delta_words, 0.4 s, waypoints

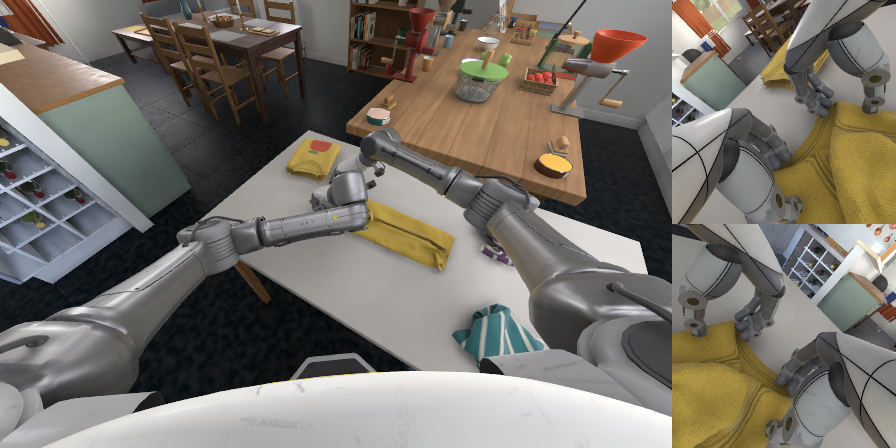R 35 589 592, 0 100 0, -99 0 17, 42, tips 14 22 134, 25 80 136, 7 80 135, -11 80 132. L -23 589 490, 0 100 0, 65 0 -76, 41, tips 14 -22 134, 25 -80 135, 6 -80 135, -12 -80 131. Base. Camera 1413, 0 80 60, 100 0 0

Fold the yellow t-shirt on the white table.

R left 1 up 1 tipaway 0 open 1t500500500i500500500m500500500r500500500 L left 1 close 1t500500500i500500500m500500500r500500500
